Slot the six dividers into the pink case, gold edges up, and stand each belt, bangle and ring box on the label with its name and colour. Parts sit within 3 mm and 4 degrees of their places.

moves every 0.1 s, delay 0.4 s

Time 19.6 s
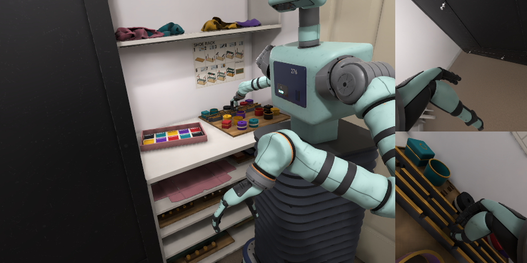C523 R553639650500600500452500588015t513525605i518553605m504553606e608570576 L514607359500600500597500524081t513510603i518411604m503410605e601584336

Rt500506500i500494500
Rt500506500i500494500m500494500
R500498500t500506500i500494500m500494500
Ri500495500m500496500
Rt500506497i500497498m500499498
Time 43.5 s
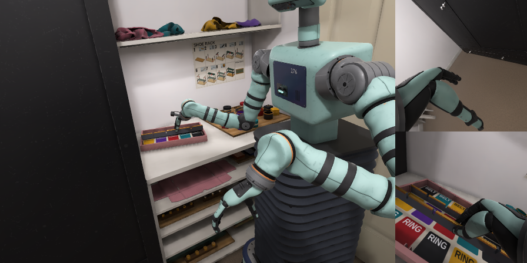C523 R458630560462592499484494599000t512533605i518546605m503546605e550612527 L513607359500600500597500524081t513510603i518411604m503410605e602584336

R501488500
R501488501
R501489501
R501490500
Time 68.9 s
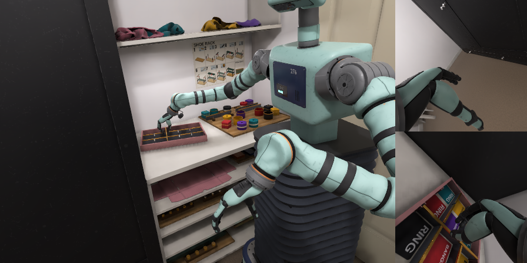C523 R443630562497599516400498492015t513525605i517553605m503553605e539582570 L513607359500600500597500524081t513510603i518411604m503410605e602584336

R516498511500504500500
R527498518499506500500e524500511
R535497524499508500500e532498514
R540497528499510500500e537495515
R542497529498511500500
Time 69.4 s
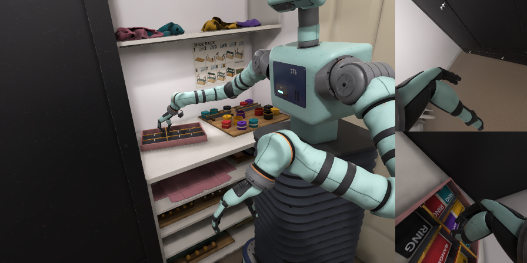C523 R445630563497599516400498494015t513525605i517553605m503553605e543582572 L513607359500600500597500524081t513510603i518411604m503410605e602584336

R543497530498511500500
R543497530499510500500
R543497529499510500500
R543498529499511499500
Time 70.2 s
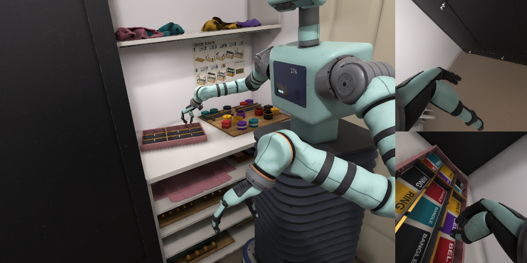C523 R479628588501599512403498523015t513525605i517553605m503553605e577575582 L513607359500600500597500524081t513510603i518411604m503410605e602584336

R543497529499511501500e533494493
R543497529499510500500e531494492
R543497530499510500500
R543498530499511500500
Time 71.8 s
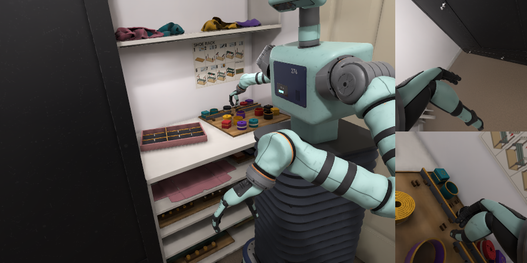C523 R556626642501600502438500578015t513525605i517553605m503553605e618567571 L514607359500600500597500524081t513510603i518411604m503410605e602584336

R528507520500505500500
R518507513
R509504506
hold
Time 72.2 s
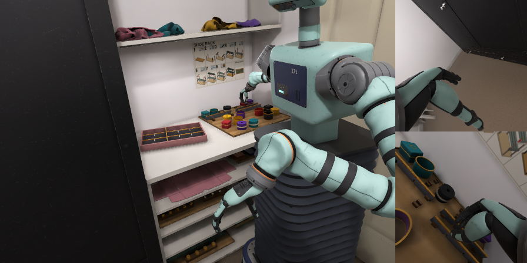C523 R574627655500600500450500587015t513525605i517553605m503553605e617567572 L514607359500600500597500524081t513510603i518411604m503410605e602584336

R499498500501501500500
hold
hold
hold
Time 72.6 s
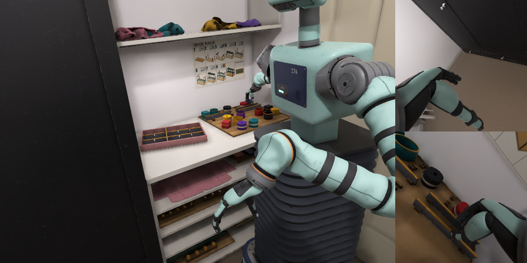C523 R582630660500600499453500588015t513525605i517553605m503553605e614569573 L514607359500600500597500524081t513510603i518411604m503410605e602584336

hold
hold
R499498500
hold
hold
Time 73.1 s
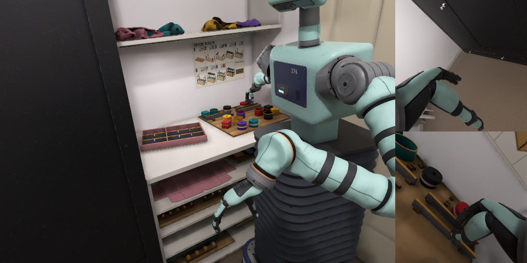C523 R581630661500600500453500589015t513525605i517553605m503553605e614569573 L514607359500600500597500524081t513510603i518411604m503410605e602584336

hold
R501505498
R502511497500499500500
R501514498
R501515499
R500512500
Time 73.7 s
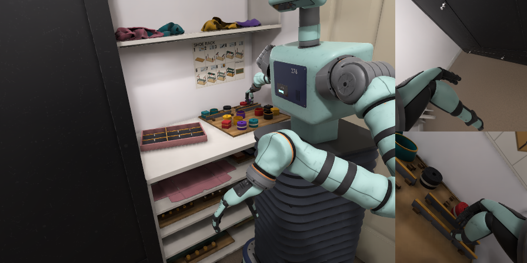C523 R581630661500600500453500588015t513525605i517553605m503553605e614569573 L514607359500600500597500524081t513510603i518411604m503410605e602584336

R500508500
hold
R500499499
hold
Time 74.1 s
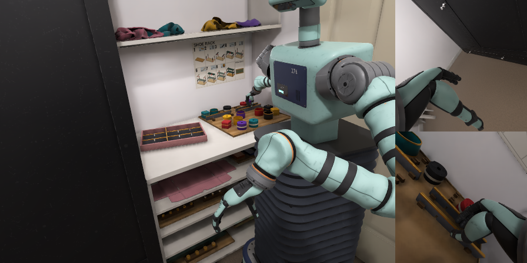C523 R582637660500600500453500588015t513525605i517553605m503553605e611573573 L514607359500600500597500524081t513510603i518411604m503410605e602584336

hold
R499499501t500503500i500498500m500497500
R498500503t500505500i500496500m500494500
Rt500505500i500496500
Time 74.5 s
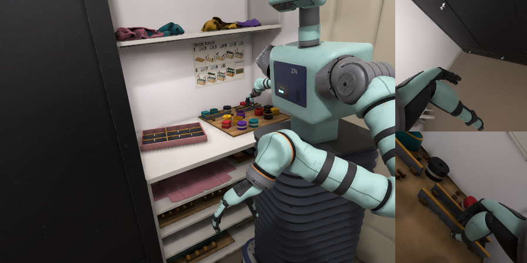C523 R582639660500600500453500588015t513525605i517553605m503553605e610574573 L514607359500600500597500524081t513510603i518411604m503410605e602584336

Rt500505500i500495500m500494500
Rt500505500i500495500m500494500
Rt500505500i500495500m500494500
Rt500500499i500495500m500499499
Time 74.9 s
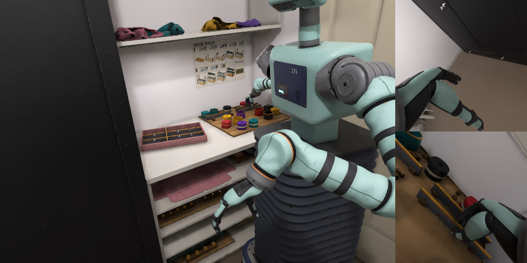C523 R581640661500600500453500588007t513529605i517550605m503548606e609574574 L514607359500600500597500524081t513510603i518411604m503410605e602584336

R500497500t500504498i500499499m500497498
R500489500t501508497i500497498m501496497
R500479499t501513496i500495497m501495498
R499467497t501513496
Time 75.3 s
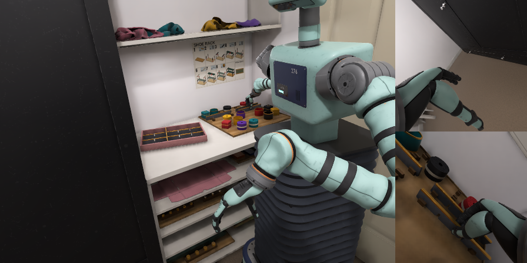C523 R581639661500600500453500588002t513531605i518546606m503545607e609574574 L514607359500600500597500524081t513510603i518411604m503410605e602584336

R494459494500498500500i499494498m500495498
R481466484500493500500
R467477473499488500500m500494497e513496492 L500499499
R460488468499486500500i500493497e507508490
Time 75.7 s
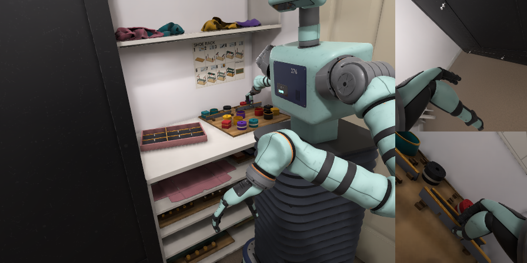C523 R581631661500600500453500588000t513533604i518546605m504545606e614569573 L514607359500600500597500524081t513510603i518411604m503410605e602584336

R458495467500485501500e503509493
R458498466500484501500e501506496
R457499465499484500500e498505499
R457499465499485500500
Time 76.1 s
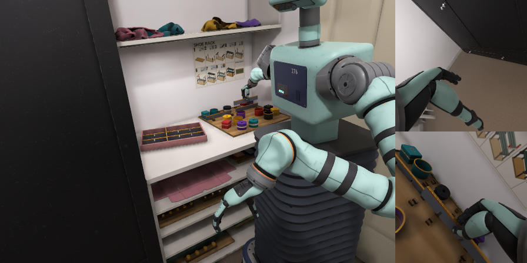C523 R568621650501600500440500580000t513533604i517546605m503544606e619566571 L514607359500600500597500524081t513510603i518411604m503410605e602584336

R457499465499485501500
R457499466499484501500
R457499466500484500500
R457499466500485501500
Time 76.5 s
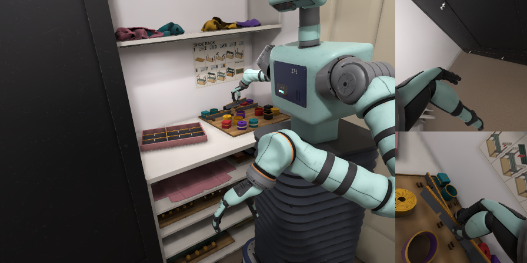C523 R550620635501600500423500564000t513533604i518546605m503544606e619568570 L514607359500600500597500524081t513510603i518411604m503410605e602584336

R458498466499485501500
R458498466499485500500e480506509
R459498466500485500500e478507509
R459498466500485501500e475506510
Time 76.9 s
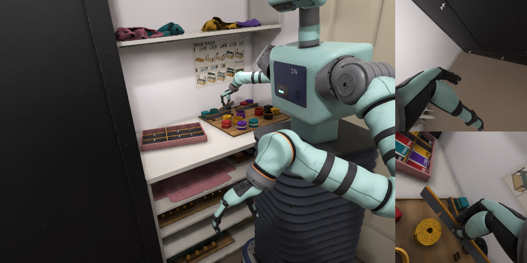C523 R531621620500600501410500544000t513533604i518546605m503544606e614570573 L514607359500600500597500524081t513510603i518411604m503410605e602584336

R458499466499485500500e471505511
R458499466499485500500e468505510
R459499466500485501500
R460500467500485501500
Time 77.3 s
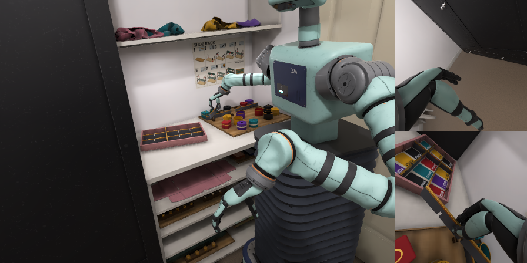C523 R512621604500600501402500522000t513533604i518546605m503544606e604572577 L514607359500600500597500524081t513510603i518411604m503410605e602584336

R460503467499486500500
R461508468499488500500
R464512471500490501500e464515496
R474513478500494501500e474516493
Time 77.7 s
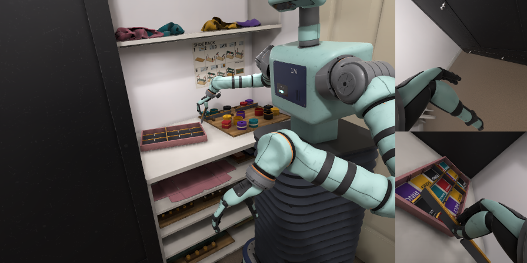C523 R493621589500600500400500499000t513533604i518546605m503544606e588574581 L513607359500600500597500524081t513510603i518411604m503410605e602584336

R485512486500497500500
R494506493
hold
hold
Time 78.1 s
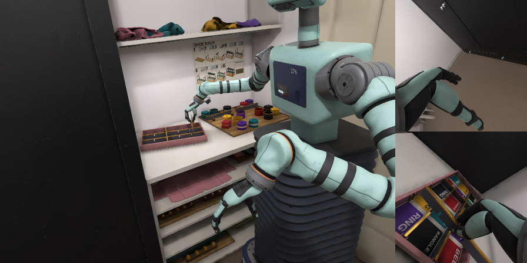C523 R478627577501600500401501484000t513533604i518546605m503544606e573579580 L513607359500600500597500524081t513510603i518411604m503410605e601584336

R501498500
hold
hold
hold
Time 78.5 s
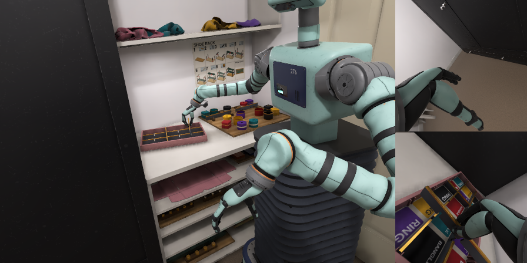C523 R476629575501600500402501483000t513533604i518546605m503544606e571581579 L514607359500600500597500524081t513510603i518411604m503410605e602584336

R502498500
hold
hold
hold
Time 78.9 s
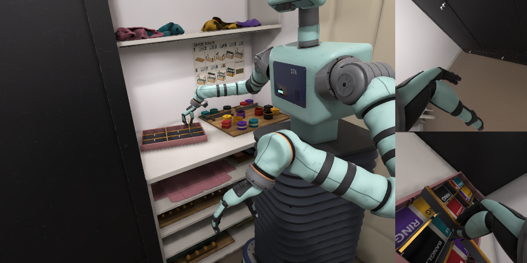C523 R476629575501600500402501483000t513533604i518546605m503544606e571581579 L513607359500600500597500524081t513510603i518411604m503410605e602584336

R503499499500497503500
R504500498499494505500
R504500498499494505500
R504499499500495504500
R503499500500497502500
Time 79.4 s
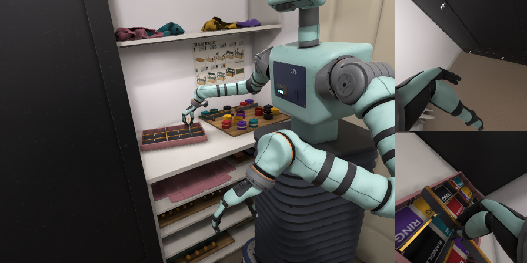C523 R476629575500600500402500482000t513533604i518546605m503544606e572581579 L513607359500600500597500524081t513510603i518411604m503410605e602584336

R501499500500499501500
hold
hold
hold
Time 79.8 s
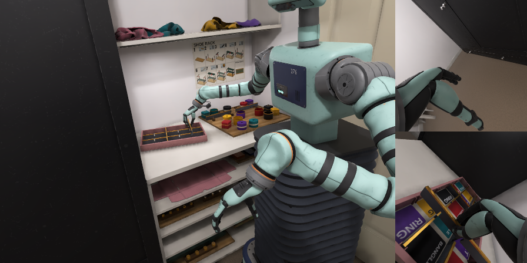C523 R477630574493600499404493474000t513533604i518546605m503544606e574582578 L513607359500600500597500524081t513510603i518411604m503410605e602584336

hold
R502498499
hold
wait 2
R501502500500499499500
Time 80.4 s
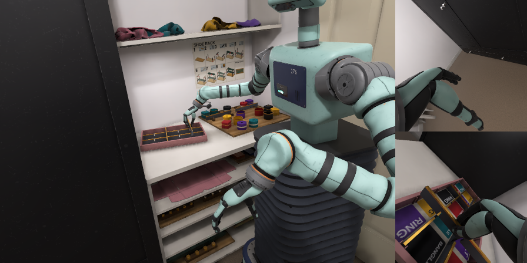C523 R477630574493600499404493474000t513533604i518546605m503544606e575583578 L513607359500600500597500524081t513510603i518411604m503410605e602584336

R500506500
R500507500
R501506500501500500500
R501502499
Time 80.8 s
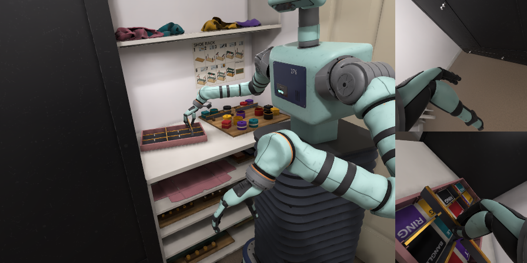C523 R478630574494600499404494473000t513533604i518546605m503544606e574583578 L513607359500600500597500524081t513510603i518411604m503410605e602584336

hold
hold
R500503500
R500508500
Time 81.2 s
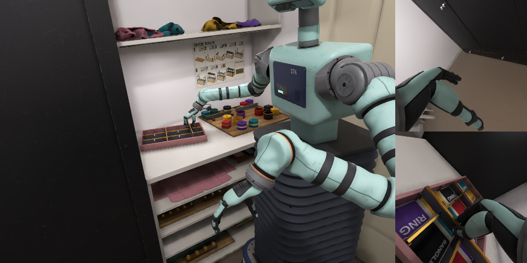C523 R477634574494600500404494473000t513533604i518546605m503544606e574584577 L513607359500600500597500524081t513510603i518411604m503410605e602584336

R501510500
R501509500
R501505500
R501500500
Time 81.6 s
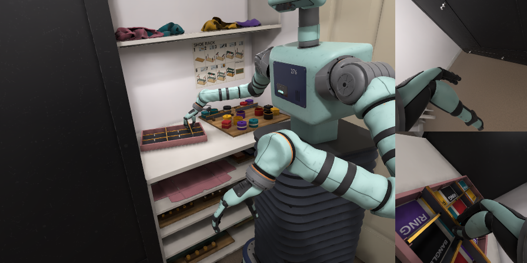C523 R477636574494600500404494472000t513533604i518546605m503544606e573585576 L513607359500600500597500524081t513510603i518411604m503410605e602584336

hold
hold
hold
hold
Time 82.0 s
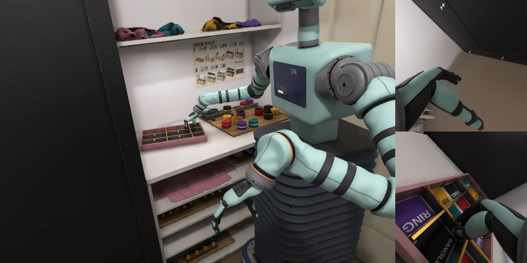C523 R477639574494600500404494473000t513533604i518546605m503544606e573587575 L513607359500600500597500524081t513510603i518411604m503410605e602584336

hold
R500498501
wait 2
R501498499t500508497i499495498m500497498
R501499499t500503499i500498499m500499499
Rt500499500i500501500m500501500
Rt500499500i500501500m500501500
Rt500498500i500502500m500502500
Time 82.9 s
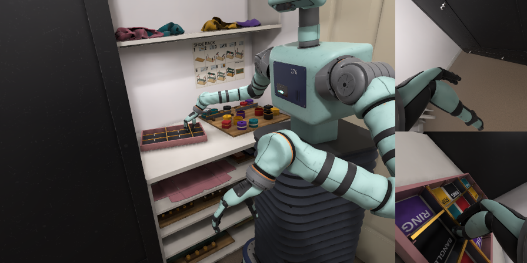C523 R477639575494600500404494473000t513533604i518546605m503544606e573586575 L513607359500600500597500524081t513510603i518411604m503410605e602584336

Rt500498500i500503500m500503500
Rt500494500i500506500m500507500
R501497500t500493500i500507500m500509500
R501490500
R502481501
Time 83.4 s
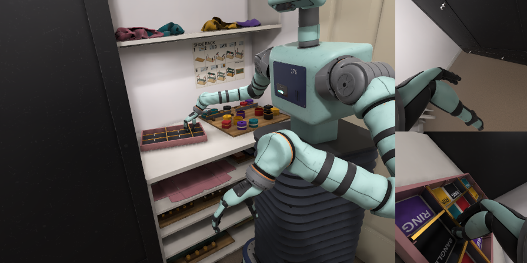C523 R477639574494600500404494473004t513530605i518548605m503546606e573587575 L513607359500600500597500524081t513510603i518411604m503410605e602584336

R508473506500503500500
R515469513501507500500e517485509
R525476523502512500500e526488505
R533487531502515500500e532491501
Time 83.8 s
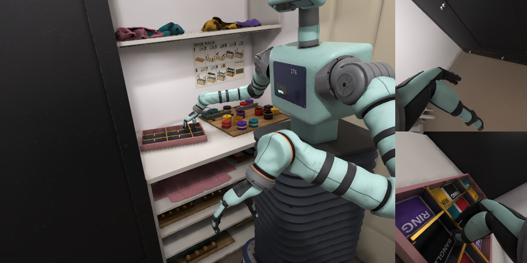C523 R477636574494600500404494473018t513524605i518554605m503555606e573584577 L513607359500600500597500524081t513510603i518411604m503410605e602584336

R536495535502517499500e533493498
R536498536503517499500e531496495
R536499536503517499500
R536499535502518499500
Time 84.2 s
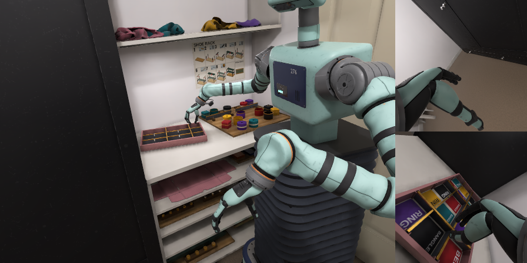C523 R485626582494600503401495486020t513523605i518555605m503556606e585579579 L513607359500600500597500524081t513510603i518411604m503410605e602584336

R536499535503518499500
R536499536503517498500
R536499536502517498500
R536499535502517498500e515501492
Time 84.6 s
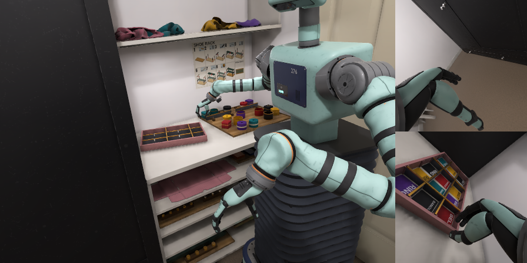C523 R501625599497600507401496512020t513523605i518555605m503556606e598577577 L514607359500600500597500524081t513510603i518411604m503410605e602584336

R536499535503517498500
R536499536503517498500
R535499536502518497500
R535499536502518497500
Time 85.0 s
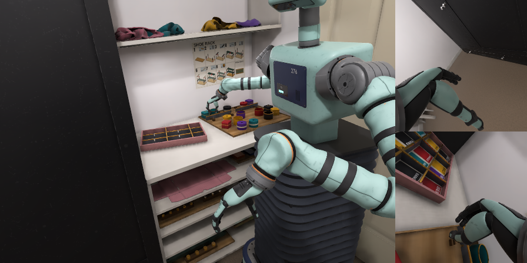C523 R517625615501599510408497538020t513523605i518555605m503556606e606576574 L514607359500600500597500524081t513510603i518411604m503410605e602584336

R535499536502517498500
R535500535502517498500
R535501535502517497500
R535502535501516497500
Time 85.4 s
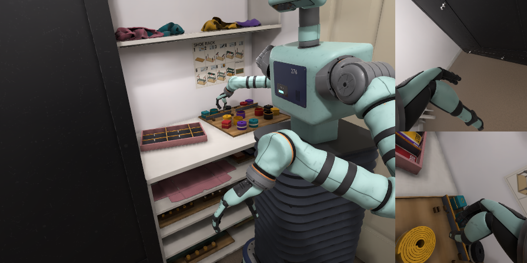C523 R533625632508599512421499561020t513523605i518555605m503556606e610575573 L514607359500600500597500524081t513510603i518411604m503410605e602584336

R534504535501514497500
R531506532501511498500
R523508524501508499500
R515507516501504499500
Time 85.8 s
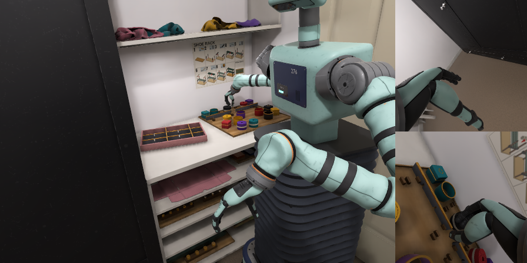C523 R549626648514598511440499580020t513523605i518555605m503556606e609573574 L514607359500600500597500524081t513510603i518411604m503410605e602584336

R507503508
hold
hold
R500499499
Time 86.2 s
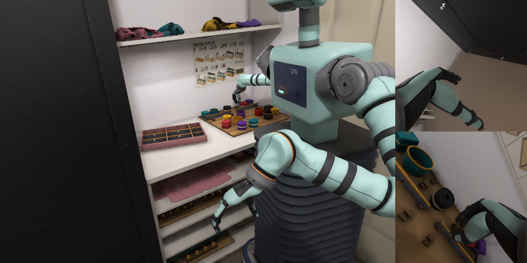C523 R561629660518598509452500588020t513523605i518555605m503556606e605573576 L514607359500600500597500524081t513510603i518411604m503410605e602584336

R500499499
R499499499
R499499499
hold
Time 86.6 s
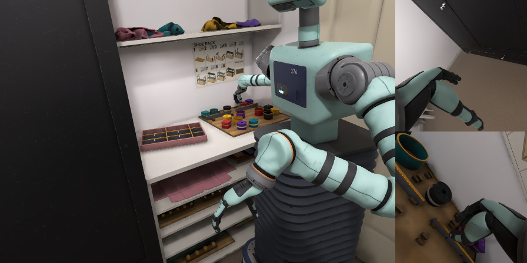C523 R562630662518598510453500588020t513523605i518555605m503556606e604573576 L514607359500600500597500524081t513510603i518411604m503410605e602584336

hold
R501505499
R502512498500501500500
R502514499
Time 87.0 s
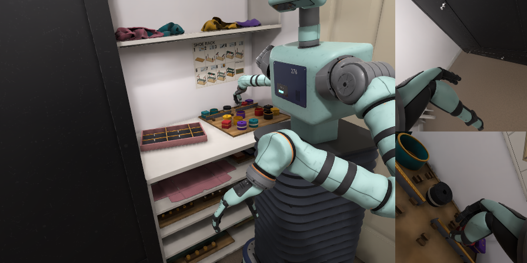C523 R562630662518598510452500588020t513523605i518555605m503556606e604573576 L514607359500600500597500524081t513510603i518411604m503410605e602584336

R500514499
R500511499
R500508500
hold
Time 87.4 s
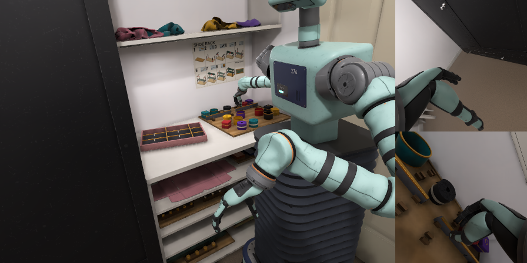C523 R563635661518598510453500588020t513523605i518555605m503556606e603575576 L514607359500600500597500524081t513510603i518411604m503410605e602584336

R501499499
hold
hold
hold
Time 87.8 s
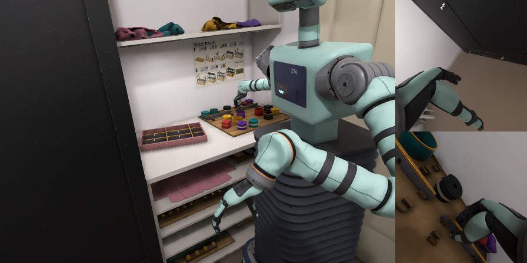C523 R562639661518598510453500588020t513523605i518555605m503556606e601577576 L514607359500600500597500524081t513510603i518411604m503410605e602584336

hold
R500498500
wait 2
R501499500t499504500i500499501m500496500
R501500500t499506500i500496501m500494500
Ri500496500
Rt500505500i500493500m500494500
Rt500505500i500493500m500494500
